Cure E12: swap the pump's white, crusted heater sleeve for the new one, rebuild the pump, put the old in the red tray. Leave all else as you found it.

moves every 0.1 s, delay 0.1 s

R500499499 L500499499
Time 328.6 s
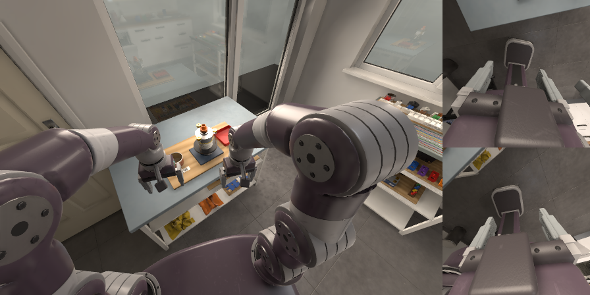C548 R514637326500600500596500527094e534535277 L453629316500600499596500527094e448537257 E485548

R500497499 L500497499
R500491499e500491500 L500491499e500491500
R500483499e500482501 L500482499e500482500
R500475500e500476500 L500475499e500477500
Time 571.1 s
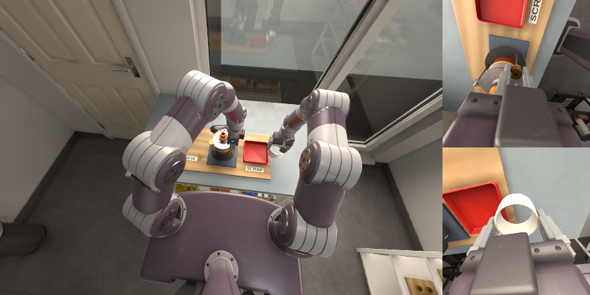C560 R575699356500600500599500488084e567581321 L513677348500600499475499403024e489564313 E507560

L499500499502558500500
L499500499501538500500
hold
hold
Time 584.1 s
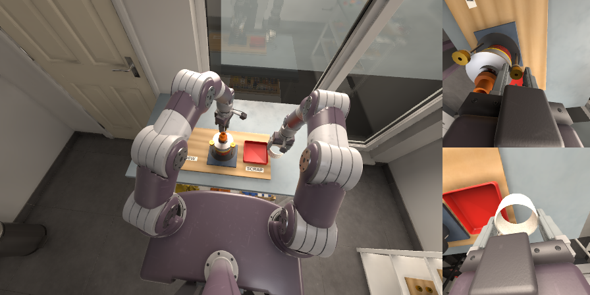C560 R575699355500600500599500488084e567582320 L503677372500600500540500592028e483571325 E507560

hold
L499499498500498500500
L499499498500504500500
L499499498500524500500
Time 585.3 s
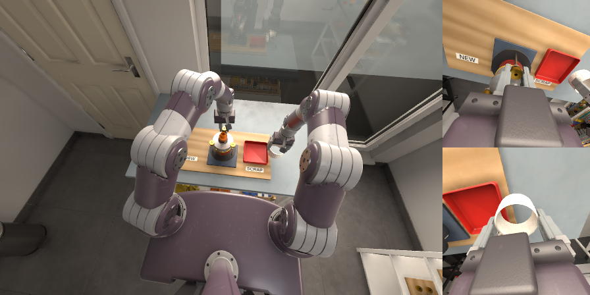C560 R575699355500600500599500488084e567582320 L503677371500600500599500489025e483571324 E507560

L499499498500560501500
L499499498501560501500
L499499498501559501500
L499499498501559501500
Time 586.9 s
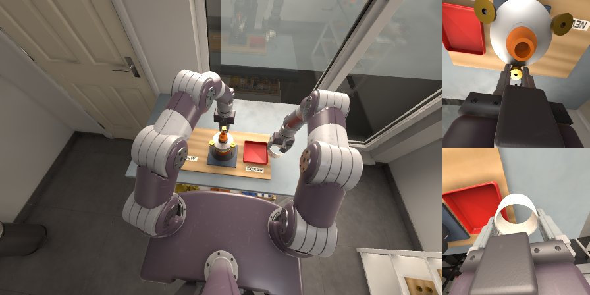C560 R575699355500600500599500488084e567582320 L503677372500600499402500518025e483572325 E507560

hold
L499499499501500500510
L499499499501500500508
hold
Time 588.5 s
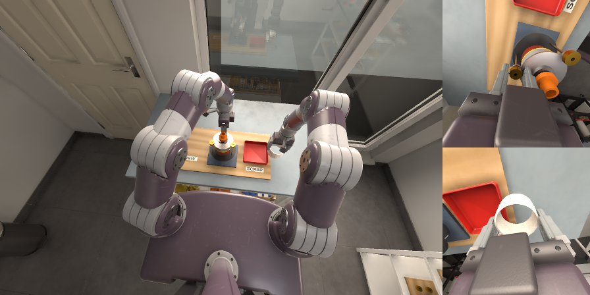C560 R575699355500600500599500488084e567582320 L503677371500600500502500400033e483571324 E507560

L499499499500439499500
L499499499499438499500
L499500499499438499500
L499500499500438499500
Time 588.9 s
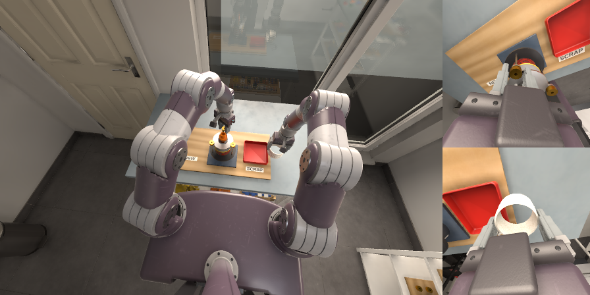C560 R575699356500600500599500488084e567582320 L503677372500600500578500438033e483571324 E507560

L499499499500438500500
L500498499500438500500
L500499499500438499500
L499499499500438499500
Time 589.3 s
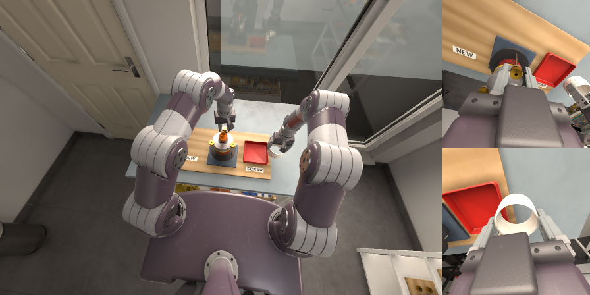C560 R575699355500600500599500488084e567582320 L503677372499600500598501521033e483572324 E507560

L499499499499438499500
L499499499500438499500
L499499499500438499500
L499499498500438499500
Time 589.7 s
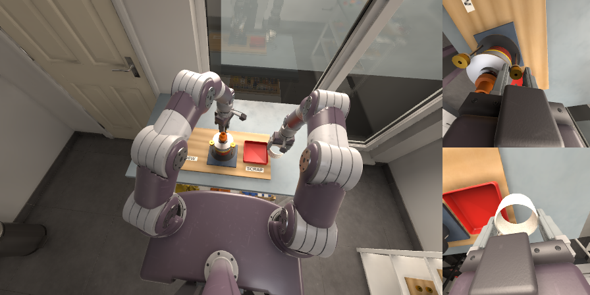C560 R575699355500600500599500488084e567582320 L503677372500600500545500589033e483572324 E507560

L499499499500438499500
L499499499500439500500
L499499499500439500500
L500499499500442499467
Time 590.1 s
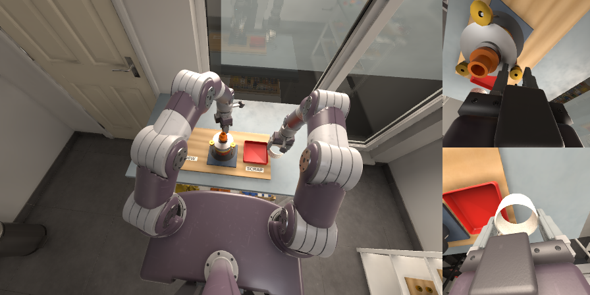C560 R575699355500600500599500488084e567582320 L503677372500600500460500591033e483572325 E507560

L500499499500462499500
hold
hold
L499499499500504500500
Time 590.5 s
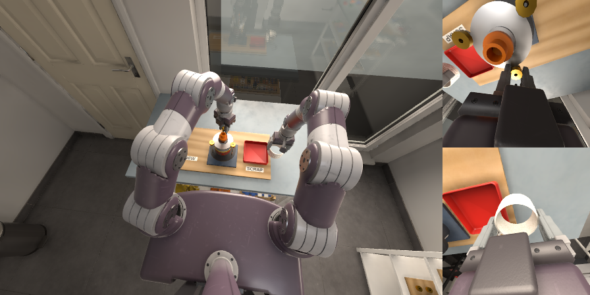C560 R575699355500600500599500488084e567582320 L503677372500600500424500565024e483572324 E507560

L499499499500525500500
L499499499500547500500
L499499499500559501500
L499499499501561501500
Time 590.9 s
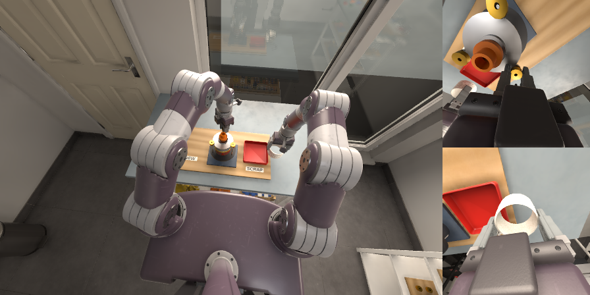C560 R575699355500600500599500488084e567582320 L503677372500600500459500591024e483572325 E507560

L499499498501562501500
L499499498501562500500
L499499498501562500500
L499499498501562501500
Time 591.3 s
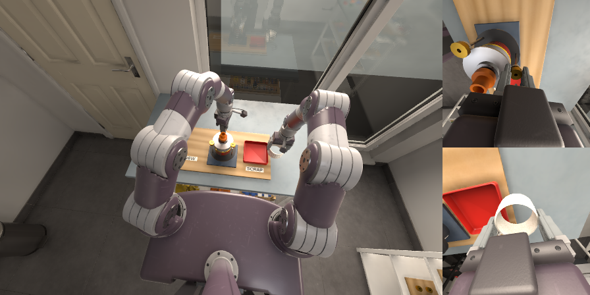C560 R575699355500600500599500488084e567582320 L503677371500600500545500589024e483572324 E507560

L499499498501562501500
L499499498501562500500
L499499498500562500500
L499499498500562500500
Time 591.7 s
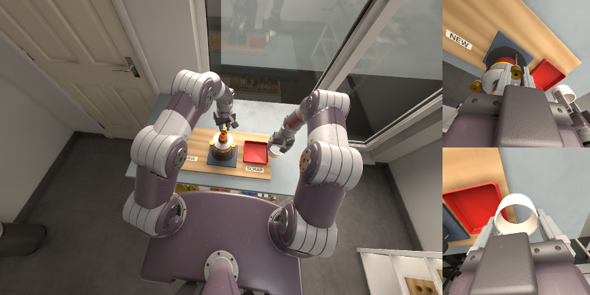C560 R575699355500600500599500488084e567582320 L503677371500600500598500521024e483572324 E507560

L499499498501562500500
L499499498501562500500
L499499498501561501500
L499499498501562501500
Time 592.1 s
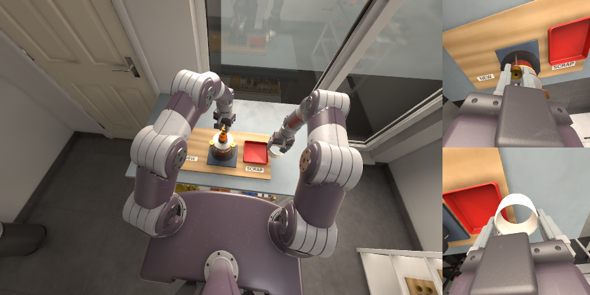C560 R575699355500600500599500488084e567582320 L503677371501600500579500438024e482572324 E507560

L499499498501562501500
L499499498501562501500
L499499498501562501500
L499499498501562501500
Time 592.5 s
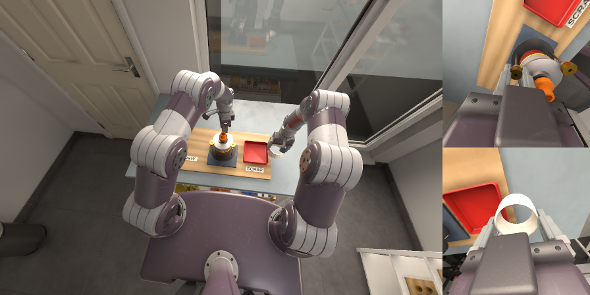C560 R575699355500600500599500488084e567582320 L503677371501600499502499400024e482572324 E507560

L499499498501562501500
L499499499501562501500
L499499499501562500500
L499499499501562500500
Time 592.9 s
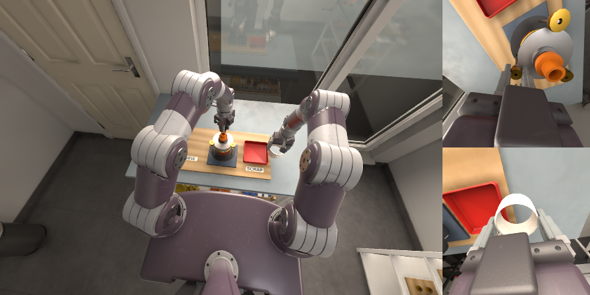C560 R575699355500600500599500488084e567582320 L503677371500600499423499436024e483572325 E507560

L499499499501561500500
L499499499501558500500
L499499499501537500500
L499499499501515500500
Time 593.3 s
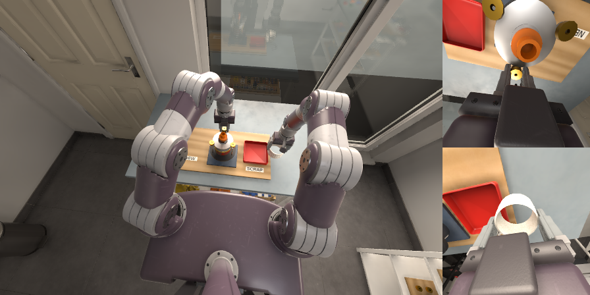C560 R575699355500600500599500488084e567582320 L503677371500600499401500513024e483572325 E507560

hold
hold
L499499499501500500510
L499499499501500500509
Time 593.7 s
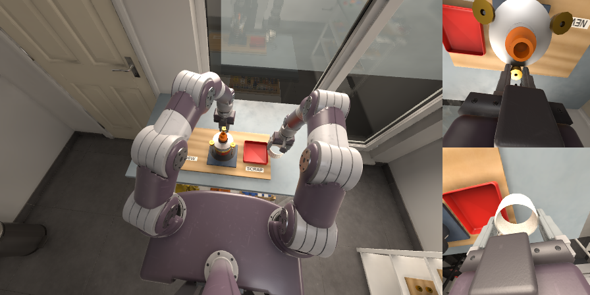C560 R575699355500600500599500488084e567582320 L503677371500600499402500518027e483572325 E507560

L499499499501496499500
L499499499500475499500
L499499499500453500500
L499500499500441500500
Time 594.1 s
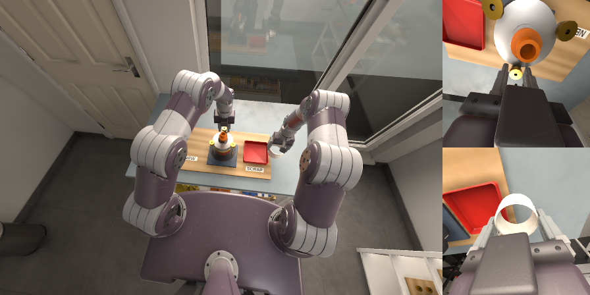C560 R575699356500600500599500488084e567582320 L503677372500600500400500496033e482572325 E507560

L500499499500438499500
L499499498500438499500
L499499498499438499500
L499500498499438499500
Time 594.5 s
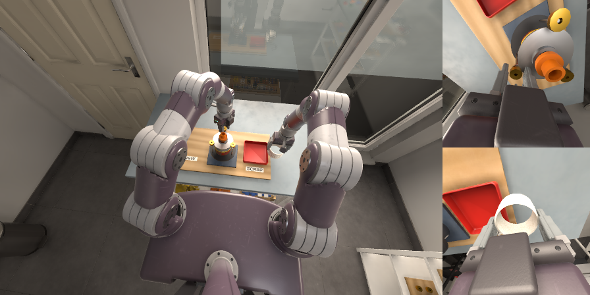C560 R575699355500600500599500488084e567582320 L503677371500600500440500420033e483572324 E507560

L499499499499439500500
L499499499500438500500
L500499499500438500500
L499499499500438499500
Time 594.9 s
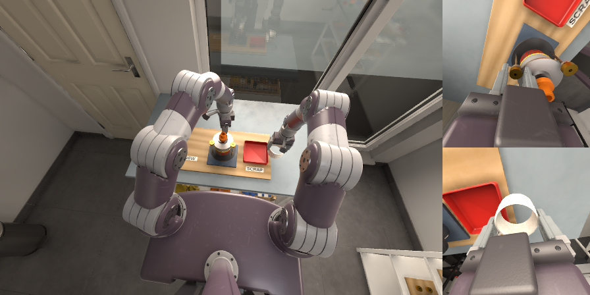C560 R575699355500600500599500488084e567582320 L503677371500600500524500403033e483572324 E507560

L499499499500439499500
L499499499500438499500
L499499499499438499500
L499499499499438499500
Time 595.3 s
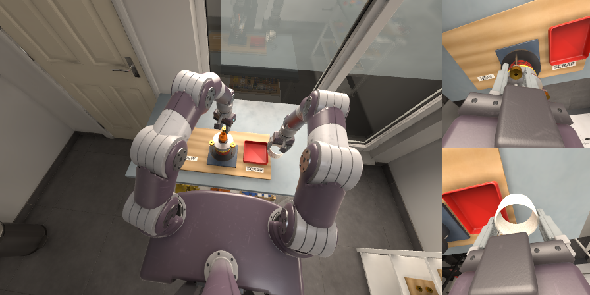C560 R575699355500600500599500488084e567582320 L503677372500600500590500457033e483572324 E507560

L499499499500438499500
L499499499500438500500
L499499498500438500500
L500499499500438499500
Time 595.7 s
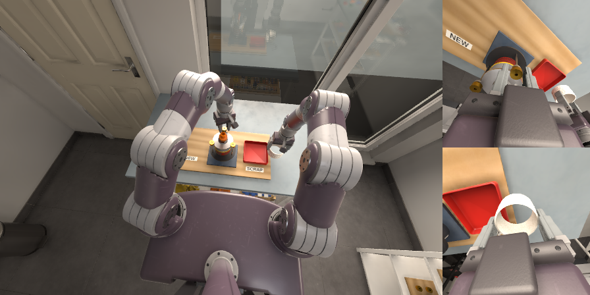C560 R575699355500600500599500488084e567582320 L503677372499600500590500543033e483572324 E507560

L500499499500438499500
L499499499500438499500
L499499499500438499500
L499499499500439499500
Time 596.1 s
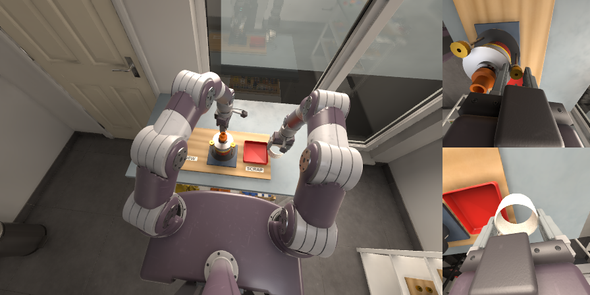C560 R575699355500600500599500488084e567582320 L503677372500600500524500597033e483572324 E507560

L499499499500438499500
L499499499500438500500
L499499499500443500467
L499499499500463499500
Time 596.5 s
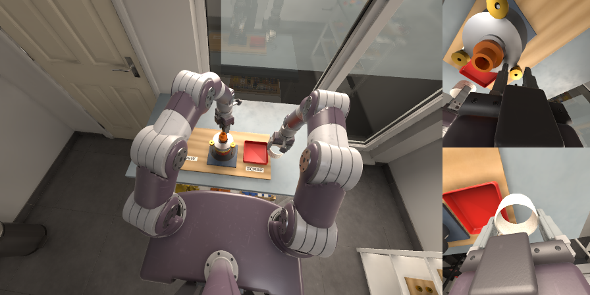C560 R575699355500600500599500488084e567582320 L503677372499600500440500580030e483572324 E507560

L499499499500485499500
hold
L499499499500504500500
L499499499500525500500
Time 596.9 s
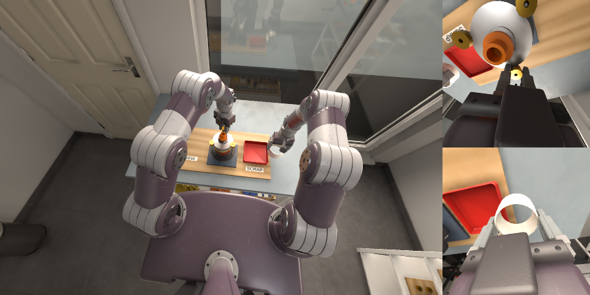C560 R575699356500600500599500488084e567582320 L503677372500600500424500565025e482572325 E507560

L499499499500548500500
L499499499500559501500
L499499499500561501500
L499499499501562501500
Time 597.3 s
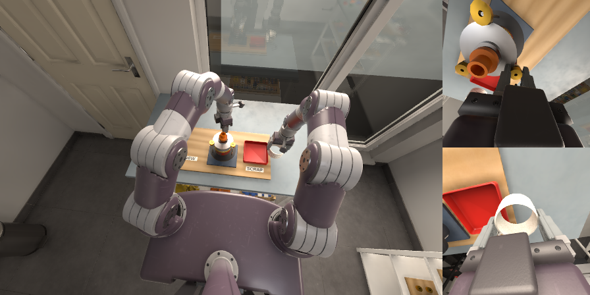C560 R575699355500600500599500488084e567582320 L503677372500600500480500598025e483572324 E507560

L499499498501563500500
L499499498501562500500
L499499498501562500500
L499499498501562500500
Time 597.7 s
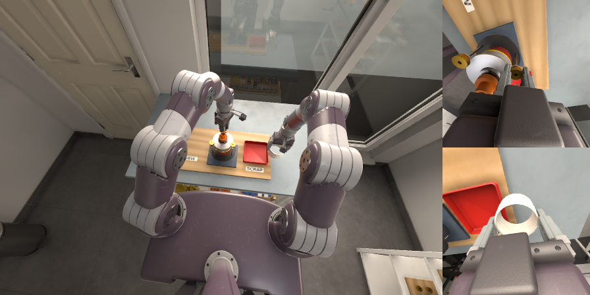C560 R575699355500600500599500488084e567582320 L503677371500600500563500578025e482572324 E507560

L499499498501562500500
L499499498501562500500
L499499498501562501500
L499499498501562501500
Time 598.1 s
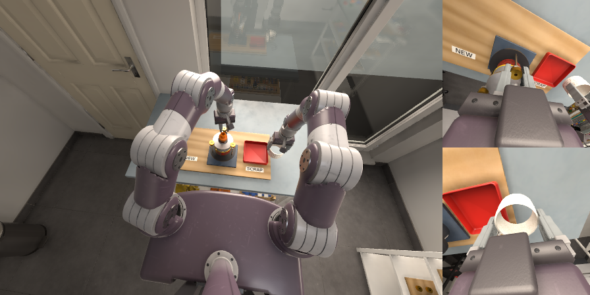C560 R575699355500600500599500488084e567582320 L503677372500600500600500500025e482572324 E507560

L499499498500562501500
L499499498500562501500
L499499498501562501500
L499499498501562501500
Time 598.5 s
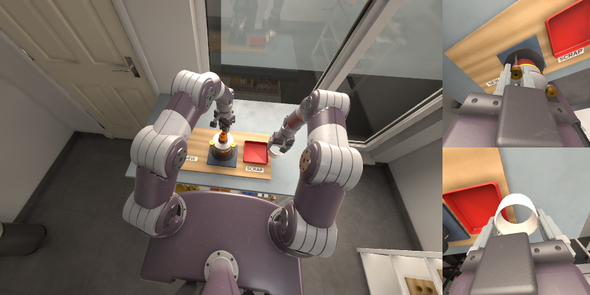C560 R575699355500600500599500488084e567582320 L503677371501600500563499422025e482572324 E507560

L499499498501562501500
L499499498501562501500
L498499498501562501500
L499499499501562501500
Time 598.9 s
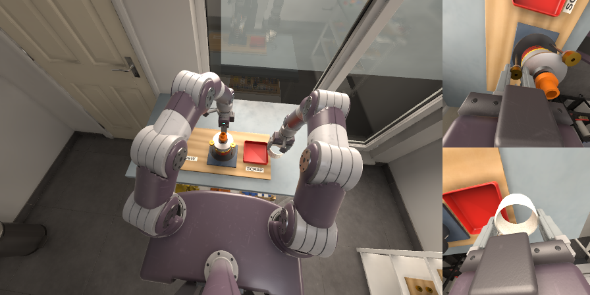C560 R575699355500600500599500488084e567582320 L503677371500600499480499402025e482572324 E507560

L499499499501562500500
L499499499501562500500
L499499499501562500500
L499499499501562500500
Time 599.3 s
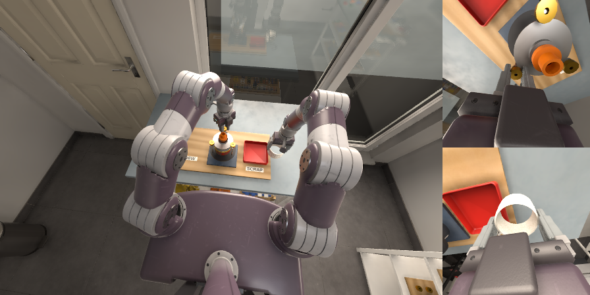C560 R575699355500600500599500488084e567582320 L503677371500600499412499453025e483572325 E507560

L499499499501558500500
L499499499501537500500
L499499499501515500500
hold
